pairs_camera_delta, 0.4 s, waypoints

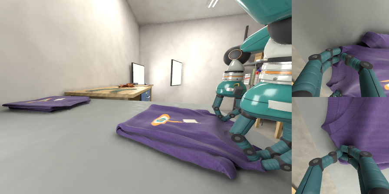R 320 84 390, -2 98 17, -92 -9 39, 0, tips 0 -3 141, 12 6 144, -12 6 144. L 219 117 190, 3 96 29, -92 -9 39, 0, tips 0 7 143, 12 -7 144, -12 -8 145. Base. Head -28 10. Camera 167, 0 -98 -17

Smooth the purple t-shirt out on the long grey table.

R: position x=-1 y=-14 z=-2 rotation rx=+0.0 ry=+0.1 rz=-0.5 thumb thumb_x=+0 thumb_y=+22 thumb_z=-14 index index_x=+0 index_y=-20 index_z=-10 middle middle_x=+0 middle_y=-19 middle_z=-10 | L: position x=-1 y=-14 z=-1 grip=+1 thumb thumb_x=+0 thumb_y=-10 thumb_z=-4 index index_x=+0 index_y=+6 index_z=-2 middle middle_x=+0 middle_y=+8 middle_z=-3 | base forward=+0 left=+0 turn_left=+0.0 | head pan=+0.2 tilt=+0.0
